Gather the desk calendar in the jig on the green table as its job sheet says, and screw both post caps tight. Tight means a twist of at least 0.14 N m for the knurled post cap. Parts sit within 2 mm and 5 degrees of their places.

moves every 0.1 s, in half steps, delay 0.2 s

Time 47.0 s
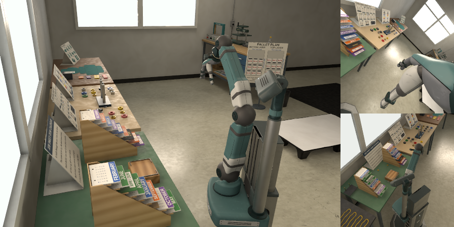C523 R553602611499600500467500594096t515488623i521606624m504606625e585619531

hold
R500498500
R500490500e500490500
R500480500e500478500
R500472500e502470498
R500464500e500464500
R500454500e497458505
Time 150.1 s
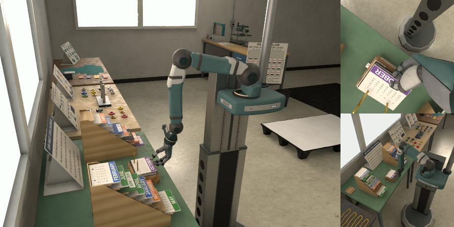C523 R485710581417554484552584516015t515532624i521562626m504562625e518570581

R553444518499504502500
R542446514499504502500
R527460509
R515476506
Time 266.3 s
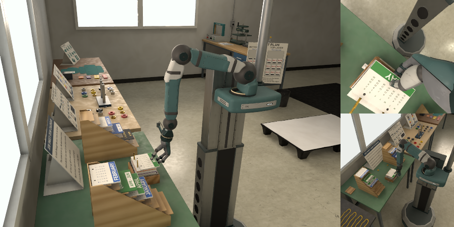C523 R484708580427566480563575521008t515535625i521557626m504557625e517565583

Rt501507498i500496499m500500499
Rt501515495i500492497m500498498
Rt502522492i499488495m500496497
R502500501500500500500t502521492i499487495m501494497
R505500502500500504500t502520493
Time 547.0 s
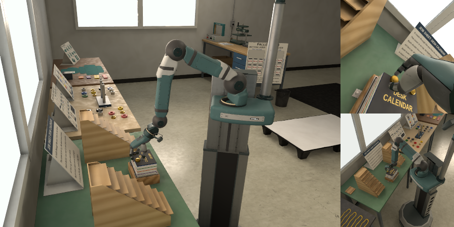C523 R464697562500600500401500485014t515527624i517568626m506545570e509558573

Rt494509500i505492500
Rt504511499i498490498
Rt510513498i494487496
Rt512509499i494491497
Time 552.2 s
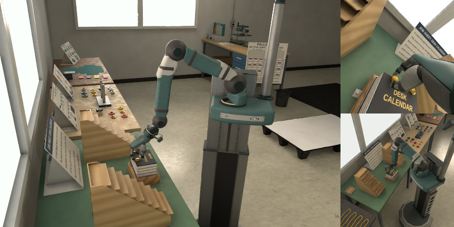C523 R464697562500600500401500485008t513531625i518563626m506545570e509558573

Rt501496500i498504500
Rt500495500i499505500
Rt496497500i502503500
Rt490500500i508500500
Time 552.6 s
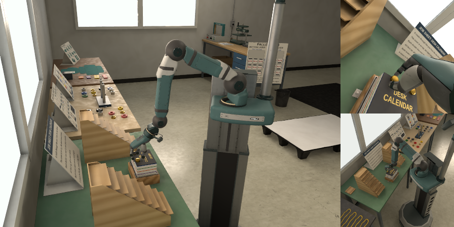C523 R464697562500600500401500485011t517529624i515567626m506545570e509558573

Rt485504500i513496500
Rt486507500i513493500
Rt493508500i507492500
Rt502510499i499490498
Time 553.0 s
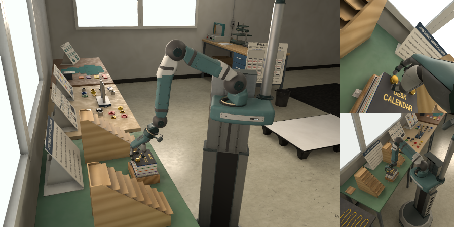C523 R464697562500600500401500485011t505529625i525566626m506545570e509558573

Rt509513499i494488497
Rt510513498i494488496
Rt512508499i496492498
Ri496492497
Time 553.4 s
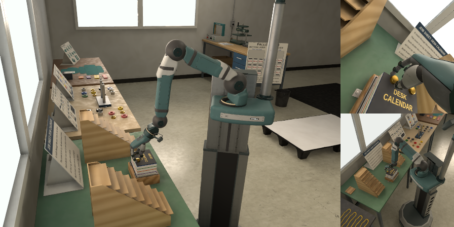C523 R464697562500600500401500485000t502536625i527558625m506545570e509558573

Rt512508498i495493497
Rt512510497i494492496
Rt512511496i494491496
Rt512512496i494490496
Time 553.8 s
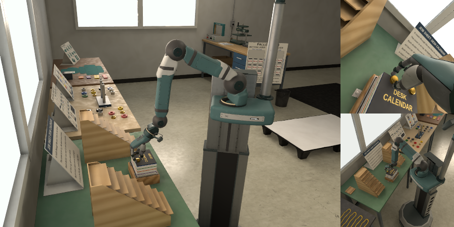C523 R464697562500600500401500485004t506534625i525560626m506545570e509558573

Rt511513495i495489496
hold
Rt506514495
Rt501498500i498503500
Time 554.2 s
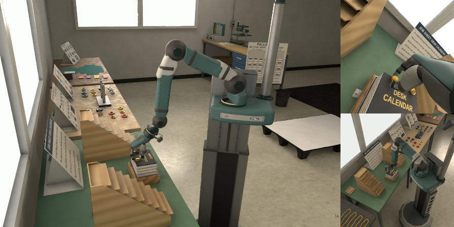C523 R464697562500600500401500485008t513531625i518563626m506545570e509558573

Rt500495500i498505500
Rt498495500i500505500
Rt493498500i506502500
Rt487502500i512498500
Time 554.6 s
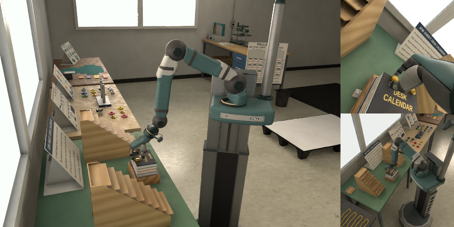C523 R464697562500600500401500485012t517529624i515567626m506545570e509558573

Rt485506500i514494500
Rt490508500i510493500
Rt498510499i502491499
Rt506512499i495488498
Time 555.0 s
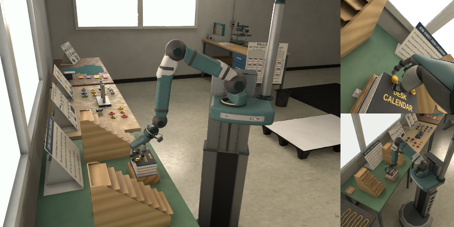C523 R464697562500600500401500485011t504529625i526566626m506545570e509558573

Rt510513498i493487496
Rt512508499i495492497
hold
Rt512508498i495493497
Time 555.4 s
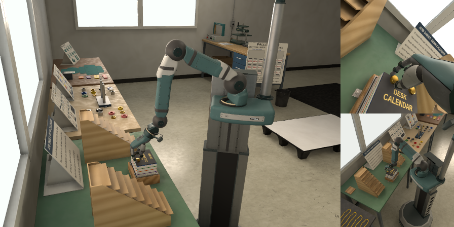C523 R464697562500600500401500485000t502536624i527558625m506545570e509558573

Rt511510497i494492496
Rt511511496i494491496
Rt511512496i495490496
Rt510513495i495489496
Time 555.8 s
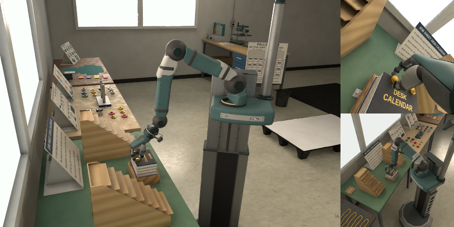C523 R464697562500600500401500485005t507533625i523561626m506545570e509558573

Rt509514495
Rt508514495
Rt502499500i498501500
Rt501496500i499504500
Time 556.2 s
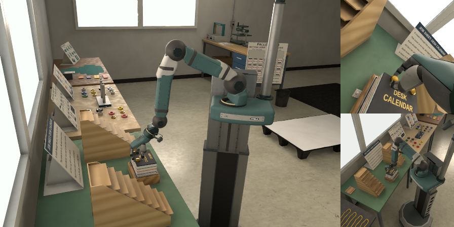C523 R464697562500600500401500485008t515531624i517564626m506545570e509558573

Rt499495500i499505500
Rt495497500i503503500
Rt489500500i510500500
Rt485505500i514495500
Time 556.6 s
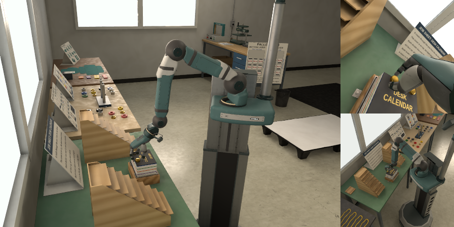C523 R464697562500600500401500485014t517528624i515568626m506545570e509558573

Rt486507500i512493500
Rt495509499i505492499
Rt504511499i498490498
Rt510513499i494487497
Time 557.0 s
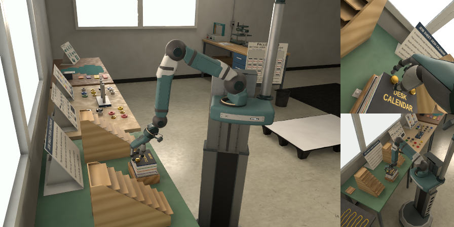C523 R464697562500600500401500485007t500532625i530563626m506545570e509558573

Rt512509500i494491498
Rt511508499
Rt511508498
Rt511509497i495492496
